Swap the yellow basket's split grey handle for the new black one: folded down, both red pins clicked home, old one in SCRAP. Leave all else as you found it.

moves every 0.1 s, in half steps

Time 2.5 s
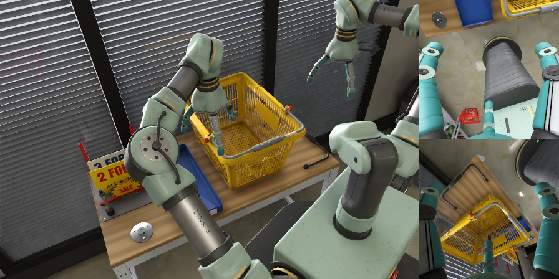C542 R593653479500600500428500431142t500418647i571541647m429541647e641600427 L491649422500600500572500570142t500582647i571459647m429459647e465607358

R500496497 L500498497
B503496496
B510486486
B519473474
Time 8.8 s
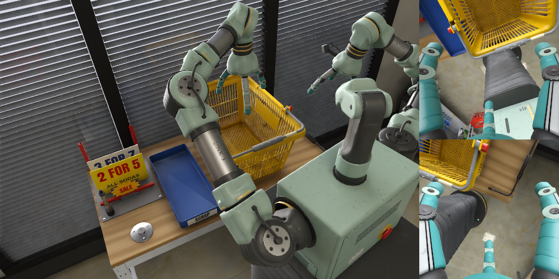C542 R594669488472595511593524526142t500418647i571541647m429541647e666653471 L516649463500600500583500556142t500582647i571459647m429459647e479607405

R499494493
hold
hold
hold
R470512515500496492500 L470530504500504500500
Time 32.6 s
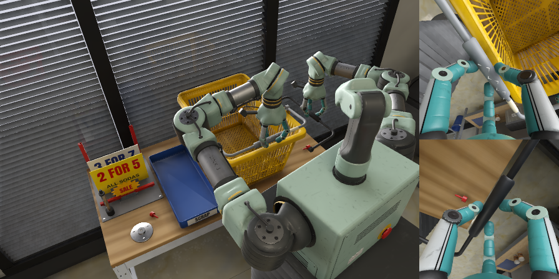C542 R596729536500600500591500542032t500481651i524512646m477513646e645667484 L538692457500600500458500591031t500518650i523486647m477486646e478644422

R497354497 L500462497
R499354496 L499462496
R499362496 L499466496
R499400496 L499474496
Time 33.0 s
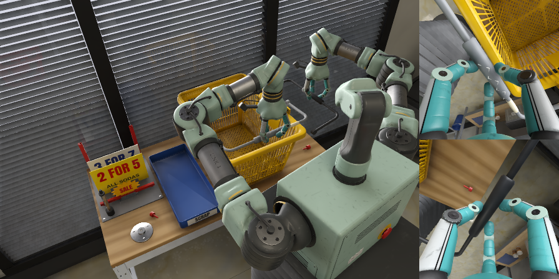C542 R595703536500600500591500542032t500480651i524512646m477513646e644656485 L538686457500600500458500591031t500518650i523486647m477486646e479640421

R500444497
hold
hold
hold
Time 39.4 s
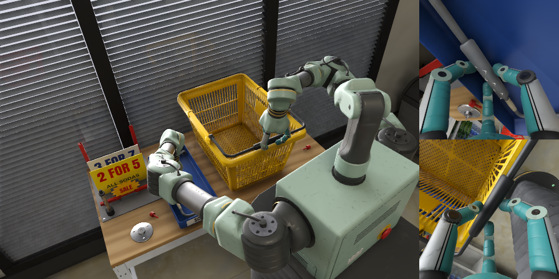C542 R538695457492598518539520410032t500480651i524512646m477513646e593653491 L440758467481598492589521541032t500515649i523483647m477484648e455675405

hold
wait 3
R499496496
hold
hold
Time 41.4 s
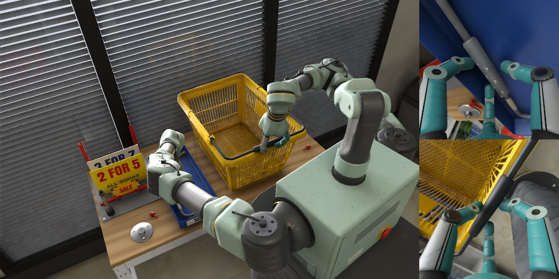C542 R538698457492598518539520410032t500480651i524512646m477513646e593655491 L440758467481598492589521541047t500529646i530484647m471484647e455675405

hold
Rt500505498i499501500m500500501 Li495502500m504502500
Rt500499500i499500500m501500500 Li499500500m501501500
Rt500498500i502500500m499501500 Lt500495499i493504498m507504498
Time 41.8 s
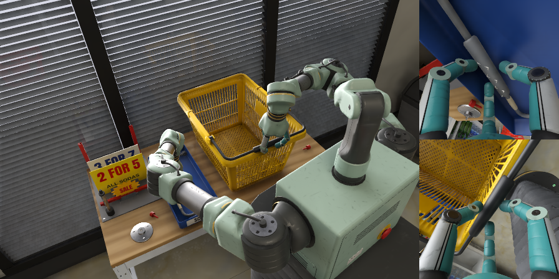C542 R538698457492598518539520410034t500479651i523513646m477514646e593655491 L440758467481598492589521541040t500526646i526485647m475486647e455675405

Rt500497500i503500500m497500500 Lt500490497i487507495m513507495
Rt500497500i505501500m496501500 Lt500488495i484509493m516509493
Rt500492498i507504500m492504500 Lt500504501i502499501m497499501
Rt500487496i508506500m490506500 Lt500506502i508497504m491497504
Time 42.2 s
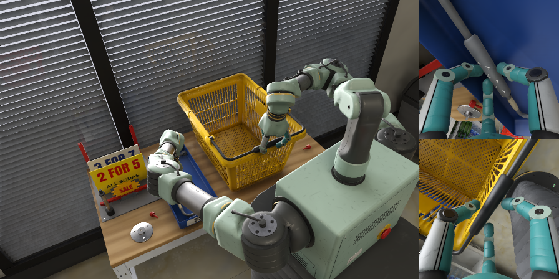C542 R538698457492598518539520410045t500473650i529515646m472516646e593655491 L440759467481598492589521541026t500523645i517489644m484489644e455676405

Rt500491496i505504500m493504500 Lt500507503i511496505m488496505
Rt500497497i500502500m498501500 Lt500505502m492498503
R501500499i497499500m503499500 Li501500500m499500500
Ri495498500m505497500 Lt500504501m502501499
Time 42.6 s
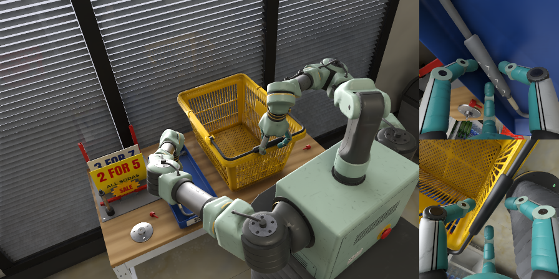C542 R538698457492598518539520410053t500468647i531518646m469518646e593655491 L440758467481598492589521541039t500525646i525486647m475486647e455675405

Rt500501500i496498500m505497500 Li498501499
Lt500505501
Rt500501500
L503490497500500497500
L501476496502500493500
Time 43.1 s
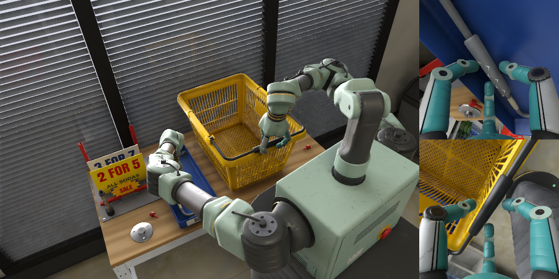C542 R538699457492598518539520410047t500469647i528516646m473516646e593655491 L440758467481598492589521541037t500527646i523487647m477487647e455675405

R501494496 L500460497506500489500
R502488493 L499448496507500485500t500498500
R503472492 L499444496509500483500t500497499
R502452493 L500442497507500482500t500497499
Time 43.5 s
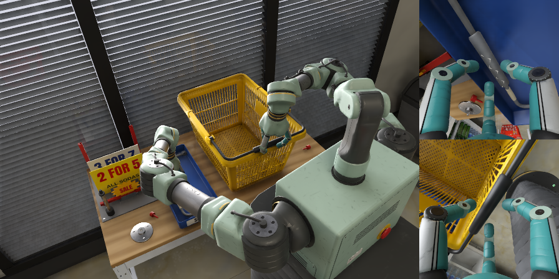C542 R538697457492598518539520410047t500469647i527516646m473516646e593654491 L440751467489599495590512542038t500528647i523487647m477487647e451671402

R511438503499504499500 L499446493507496482500
R525436517496514501500 L496448490506488483500t500499500
R553448541493526501500 L493460481506472486500
R579468565490542504500 L491474473504452493500
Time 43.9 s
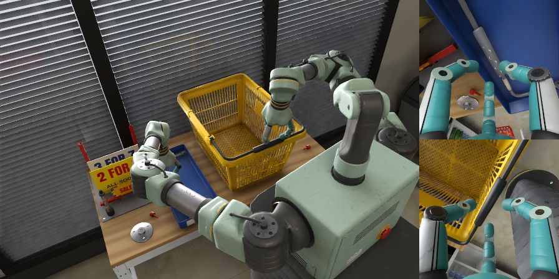C542 R541688459493598517533518407047t500469647i527516646m473516646e598648491 L440743466499600499588502547037t500527647i523487647m477487647e446667398

R599486583487552504500 L488486467503436497500
R610494591487560504500 L487492463500426500500
R614498593486560503500 L487496463500424500500
R614498593487562501500 L487498460500424500500
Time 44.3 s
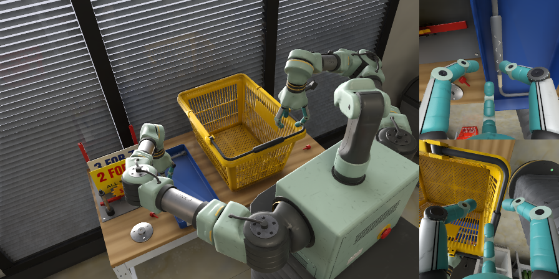C542 R558686474495599511502511401047t500469647i527516646m473516646e622650491 L437742460500600500563500577037t500527647i523487647m477487647e442667392

R613498591489560500500 L484500460500426500500
R611498593490562498500 L484500460500426500500
R610502594490562498500 L484500460500426500500
R607510594489564497500 L484500460500424500500
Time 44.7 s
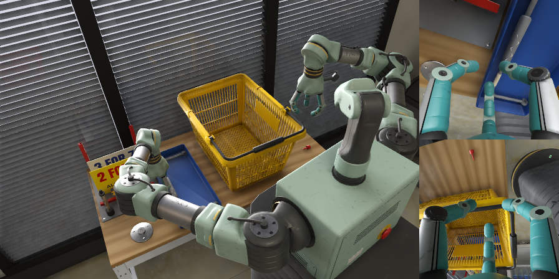C542 R574686488498600506472505404047t500469647i527516646m473516646e644652485 L435742455500600500531500595037t500527647i523487647m477487647e438668385

R594534590490566498500 L485500462500424500500
R570566582494568497500 L485500462500424500500e486518471
R545600570497566497500e520562492 L484500460500426500500e486518471
R520620558500562497500 L484500460500426500500e487516466
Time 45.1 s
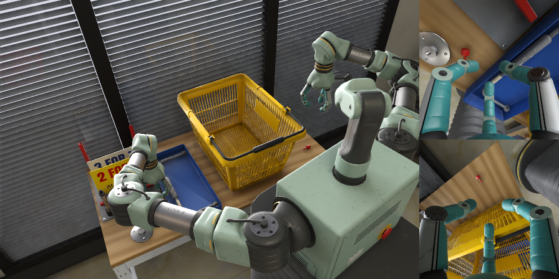C542 R590696504500600500434500425047t500469647i527516646m473516646e653657481 L432742448500600500482500598037t500527647i523487647m477487647e435670379

R505632548501558499500 L482500461500426500500e488514467
R495634541503556500500 L482498461500426500500
R495634535503550500500 L485500462500424500500
R497632528501542501500 L487506463500424500500
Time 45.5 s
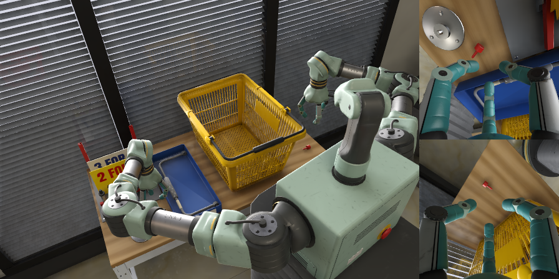C542 R590718512501600500413501450047t500469647i527516646m473516646e652670480 L429743442500600500443500582037t500527647i523487647m477487647e433672372

R497628520501530501500 L489516471500438500500
R498622513 L492530477500460500500
R500620506 L495542486
R500616500 L497548491
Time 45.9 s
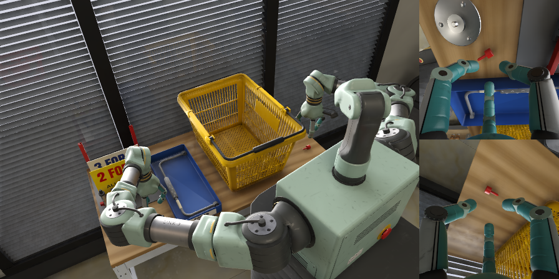C542 R590740515500600500408500462047t500469647i527516646m473516646e650680479 L428747438500600500422500563037t500527647i523487647m477487647e432675369

R500596497 L499542496
R500558497 L501524499
hold
hold
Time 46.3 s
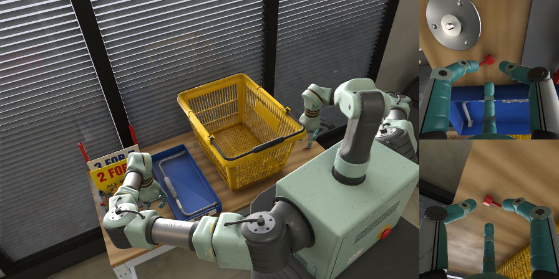C542 R590752515500600500408500462047t500469647i527516646m473516646e649686478 L428753438500600500422500562037t500527647i523487647m477487647e433679369

hold
hold
R516508499500498500500t500505500i497498500m504498500 L483508500500496500500
R527520499500496500500 L467516501500490500500
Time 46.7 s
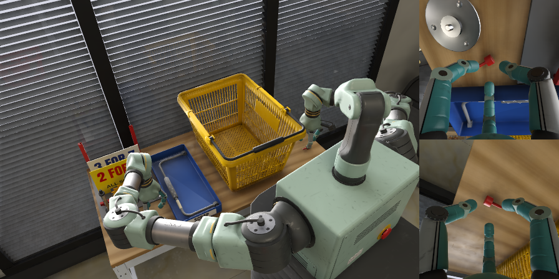C542 R591753515500600500408500461043t500471647i526515646m474515646e650686478 L426753438500600500421500562037t500527647i523487647m477487647e433679369

R527530499i497498500 L469528502
R516532499 L483532500
R506530497t500506498i493496498m507496498 L494532497
R500524497t500501500i499500500m501499500 L499526499
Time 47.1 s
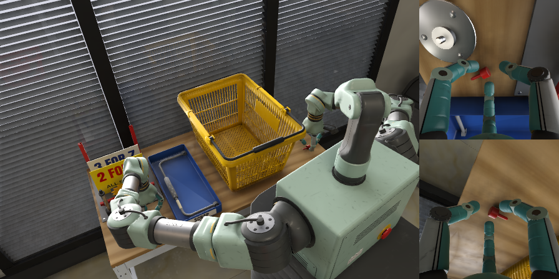C542 R594759516500600500408500460033t500476646i522513645m479512646e651688476 L423759438500600500419500559037t500527647i523487647m477487647e434682371

R500514497t500499501i500500501 L500516497
Rt500497501
Rm498501501
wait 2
Rt500505500i495497500m504498500 Lt500495500i495502500m505502500
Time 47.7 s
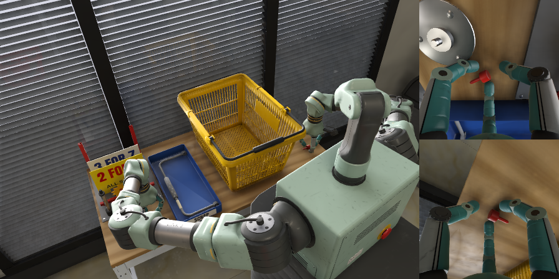C542 R594760516500600500408500460037t500474647i523514647m477513647e651689476 L423760438500600500419500559037t500527647i523487647m477487647e435683371

hold
Rt500505500i495497500m505497500 Lt500495500i495503500m505503500
Rt500505500i495497500m505497500 Lt500495500i495503500m505503500
Rt500505500i495497500m505497500 Lt500495500i496503500m505503500
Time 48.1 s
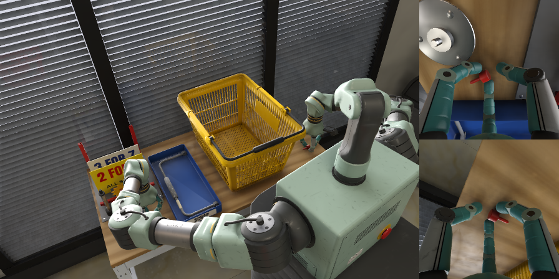C542 R594760516500600500408500460025t500480647i518510647m482510647e651689476 L423760438500600500419500559025t500521647i518489647m482490647e435683371

Rt500505500i495497500m505497500 Lt500495500i495503500m505503500
Rt500505500i497498500m503499500 Lt500495500i498501500m502501500
Rt500505500i499500499m501500499 Lt500495500i499500499m500500499
Rt500505500 Lt500495500
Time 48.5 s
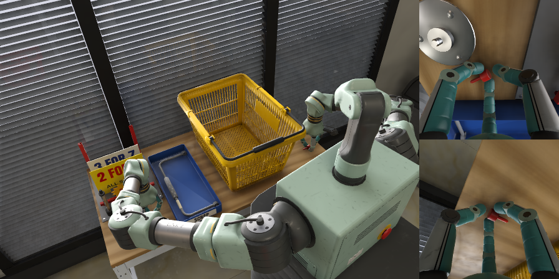C542 R593760515500600500408500460018t500486647i516509648m484509647e651689476 L423760438500600500419500559018t500514647i516491647m484491647e434683371

Rt500505500 Lt500495500
Rt500505500 L501498499t500495500
Rt500505500m501500500 Lt500495500
Rt500505500 Lt500495500
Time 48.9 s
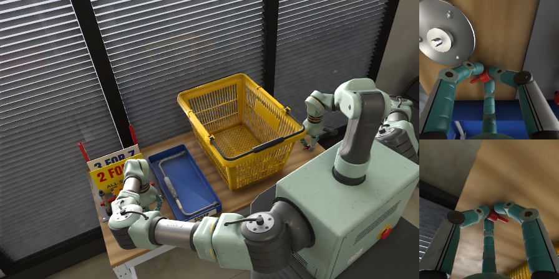C542 R594760516500600500408500460014t500492647i516509647m483509647e651689476 L423760438500600500419500559014t500508647i516491647m483491646e435683371

Rt500502498i495498498m505498498 Lt500498499i497501499m503501499
Rt500505496i490495495m510495495 Lt500496496i492505496m508504496
Rt500508494i486492492m514492492 Lt500492494i487508493m513507493
Rm514493493 Li487507493m513507493
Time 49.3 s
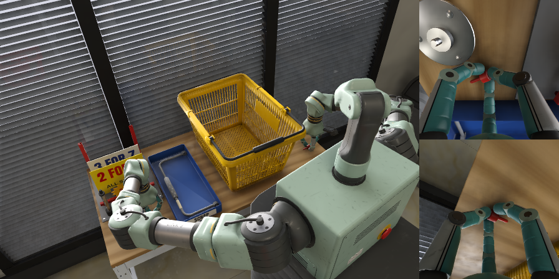C542 R594760516500600500408500460011t500495645i515508646m484508646e651689476 L423761438500600500419500559011t500506645i515492646m485492646e435683371

hold
Ri487494494
hold
hold
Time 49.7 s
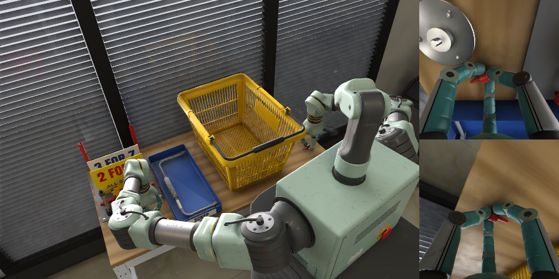C542 R594760516500600500408500460009t500495645i514507646m485507646e651689476 L423761438500600500419500559009t500505645i515493645m485492645e435683371

R500474497 L500470497
R500452497 L501442499500498500500
R499434499 L507418502500494500500
R499428499 L520410506501486499500
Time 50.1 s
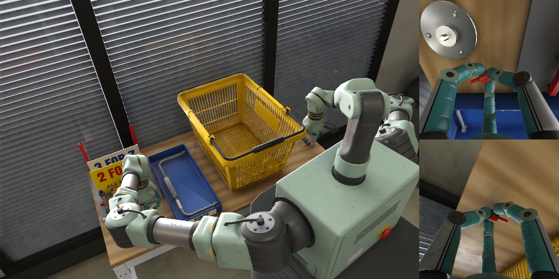C542 R593755515500600500408500460009t500495645i514507646m485507646e652686476 L423754439500600500419500558009t500505645i515493645m485492645e433679370

R494416500499500501500 L541406516501470499500
R490404498 L560402528501452499500
R484394498497498503500 L577400537500440497500
R482388498 L583400540500434497500
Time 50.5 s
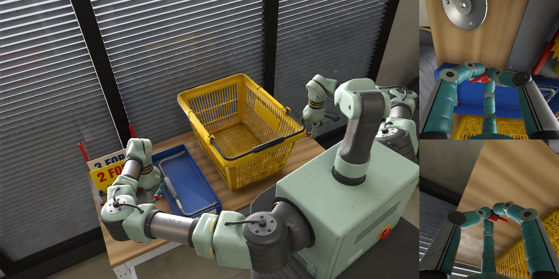C542 R592740516499600500408499460009t500495645i514507646m485507646e652680478 L432738443500600501408500538009t500505645i515493645m485492645e432672372

R482386498499498504500t500506496 L585400540499434496500
R482386498499498504500 L585400540500434494500
R482386498 L583400540500434494500
R479386498497498503500 L583400540501434496500
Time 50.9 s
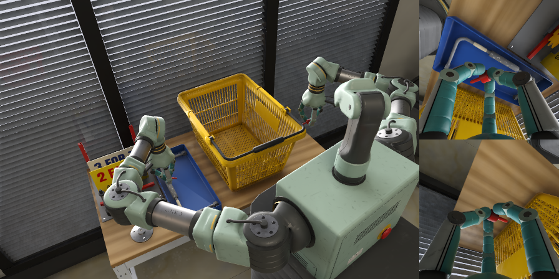C542 R589722516497600499409497459009t500495645i514507646m485507646e651672481 L446722450502600501400502501009t500505645i515493645m485492645e435666379

R473388495497498503500 L584400541500434497500
R469394494 L585404540499436496500t500494497i487505493
R466418488 L580418537499446496500
R465444484 L572436531499460496500
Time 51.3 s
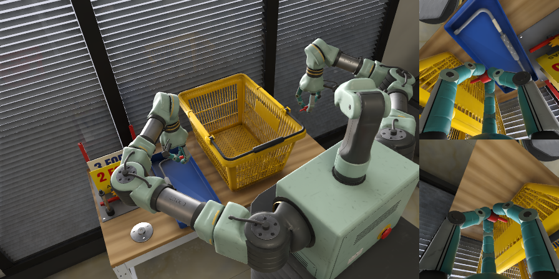C542 R584704515496600498409495458009t500495645i514507646m485507646e646664484 L460706457504600502406504465009t500505645i515493645m485493645e440659389

R462468481 L562460527
R458480479t500506497i487493493m514495493 L555474522
R458486479 L551484521
R459488478 L546488519
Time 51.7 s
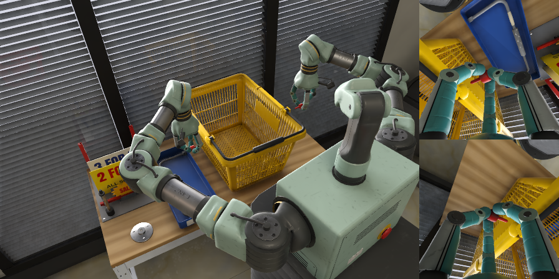C542 R578700513496600498409495458009t500494645i515507646m485507646e641663486 L470701462504600502410505457009t500505645i515493645m485493645e444656395

R473492484 L534490512
R485494490 L518494505
R494496494500500503500
hold
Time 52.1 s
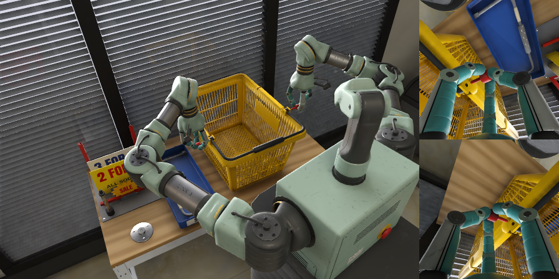C542 R574700511496600498409495458009t500494645i515507646m485507646e639663487 L474700464504600502410505457009t500505645i515493645m485493645e446656398

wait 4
L499498496
hold
hold
hold
R499498496501502499500 L500498500
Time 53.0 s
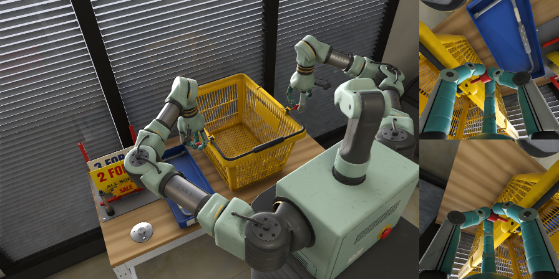C542 R574700511495600497409494458009t500494645i515507646m485507646e639663487 L474700464505600502410505457009t500505645i515493645m485493645e446656398

R496498493501504499500t500505498i486494493m513494493 L504498501
R492498491500506500500 L507498504500502503500
R490496490500506500500 L510498504
R489496488500506500500 L510498504
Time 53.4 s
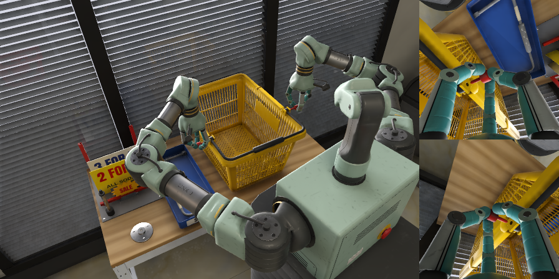C542 R573700510495600498408495461010t500494645i514506646m485506646e638663487 L475700465504600502410504457009t500505645i515493645m485493645e447655399

R487496490 L510498502
R487496490e486494505 L510498502
R487496493e490490504 L510498502
R489496491 L513498502
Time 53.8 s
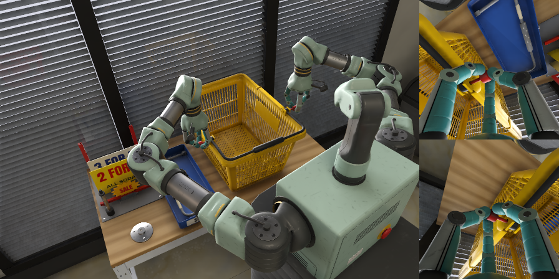C542 R571700509495600498408495462010t500494645i514506646m485506646e637663488 L476700466503600502410504457009t500506645i515493645m485493645e448655400

R487498493 L513496502
R490498493 L511496503
L506498500
hold
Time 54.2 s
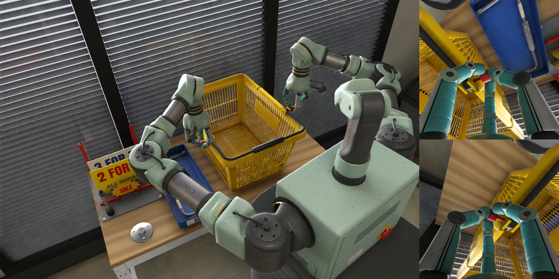C542 R570700508495600498408495462010t500494646i515506645m485506646e636662488 L478700467503600502410504457009t500506645i515493645m485493645e449655402

hold
R494496494 L506498500
R490496493 L510498502
R486496491 L513496502
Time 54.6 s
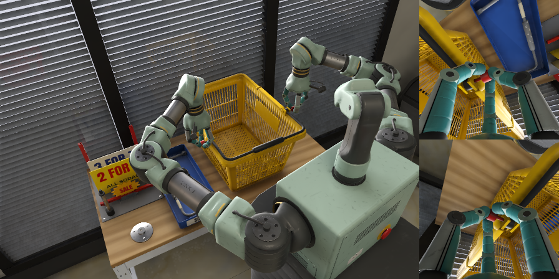C542 R569700508495600498408495462010t500493646i515505645m485506645e636662488 L478700467503600502410504457010t500507646i515494645m485494645e450655402

R486496491t500508496i486497494 L513496502
R486494491 L511496503
R487494490 L513496502
R487494490 L514496503
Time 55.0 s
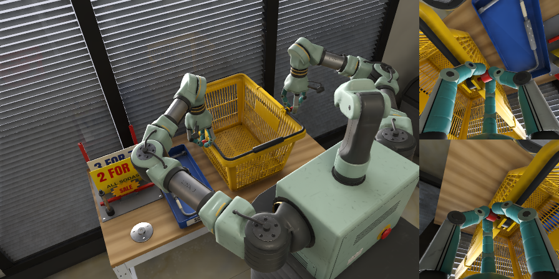C542 R568700507496600498408495462010t500493646i515505646m485505645e635662489 L480700467503600502410504457010t500507646i515494645m485494645e451655403

R487496490 L514494503
R485494490 L517494503
R485494490t500508496m513497495 L517494503i487501495m511503495
R483494488 L518494505
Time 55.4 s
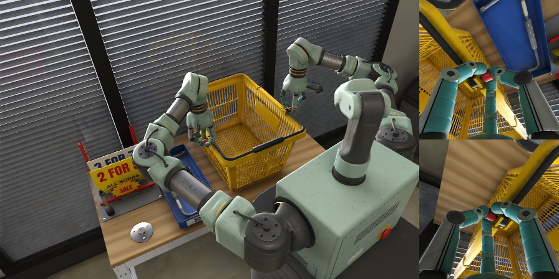C542 R567699507496600498407495462010t500491647i514504646m485504645e633662489 L481700468503600502410503457010t500509646i515496645m485496645e451655404

R483494488 L517494503
R483494488 L518494505
R483494488 L517494503
L516496502
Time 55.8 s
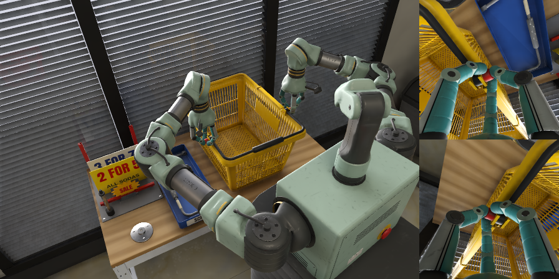C542 R565699506496600498407495463011t500490647i515503645m485503646e632662489 L482700469503600502410503457010t500509647i515496645m485497645e452655405

L514496500
Rt500513493i487499494m513499493 Li488500495m512499496
Lt500487494i488502495m512501495
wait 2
R493496493 L509498497
R497496494 L504498496e504512504
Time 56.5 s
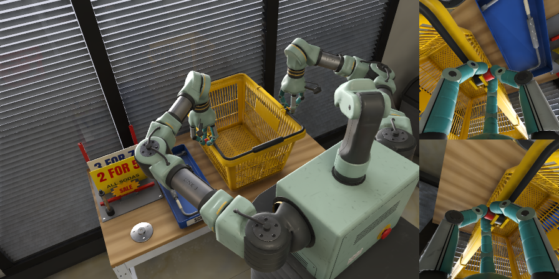C542 R565699506496600498407496463011t500489647i515502645m485502645e632662489 L482699469502600502410503457011t500511647i515497645m485498645e452655405

R500498497 L500498494
R503498497 L499500493
R504498499 L496500493
R507498499t500510495i487496493m514496494 L495500491t500490494i488504493
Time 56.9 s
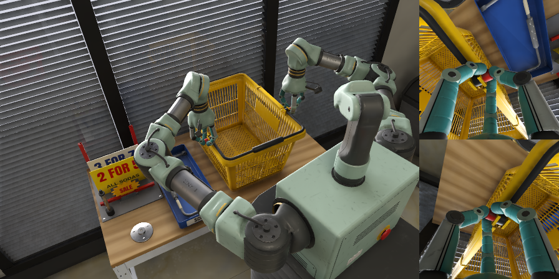C542 R566699507496600498408495462010t500492646i514504646m485505645e633662489 L482700469503600502410504457009t500508646i514495646m485496645e452656404

hold
R504498499
Rt500507496i486494492m514493492 L497500494t500493497i487507493m512506494
hold
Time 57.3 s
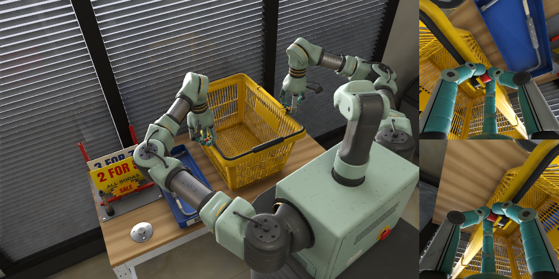C542 R566699507495600498408495462009t500493645i514505646m485506646e633663489 L481700468503600502410504458009t500506645i514494645m485494645e451656404

hold
Rt500503499i493497497m507496497 L497498494t500497498i493504497m507503497
R504494499t500500501i500500501m500500501 L494496494t500500499i499500500m501500500
R508492500t500498500i501501500m499501500 L492494491t500502500i501499500m499499500
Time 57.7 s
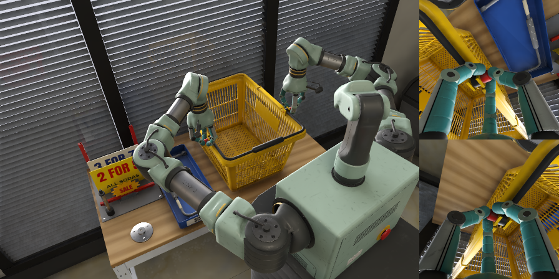C542 R567699507495600498408495462011t500493646i515506646m484506646e634662489 L481700468504600502410504458011t500506645i515493646m483494646e451656404

R513488502t500497500i502501500m498501500 L487490490t500503500i502499500m498499500
R518480505t500495499i503502499m497502499 L480482488t500505500i503498499m497498499
R523470506t500487500i507505500m493505500 L476472487t500513500i507496500m494496499
R527460508t500480500i513510500m487509500 L472460482t500521501i514491501m487490500
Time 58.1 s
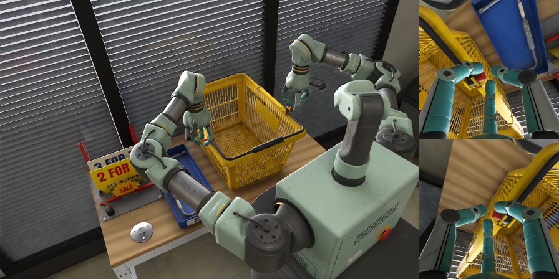C542 R570696508495600498408495462024t500484646i520509646m479509646e636661488 L478697467503600502410504457023t500515645i519490645m479491645e450654402

R531450506t500475501i517512501m483512501 L472450480t500525501i518488501m483488501
R532440505i512509501m488509501 L472440474i513491501m488491501
R534432501i506504500m495504500e520446489 L474434473t500510500i506496500m495496500
R533428499e517446489 L475430471m500499500
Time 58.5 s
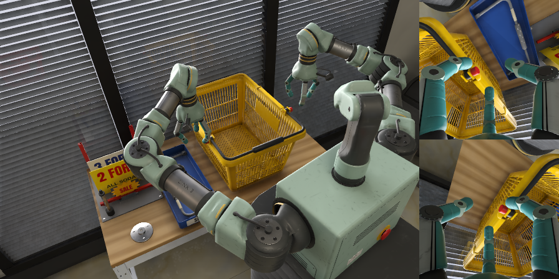C542 R575687509495600498408495462060t500463646i533519647m467519647e639655487 L474687463503600502410504457060t500537646i533481646m466481646e448648398

R533432499 L477432473
R523450498 L483450480
hold
hold
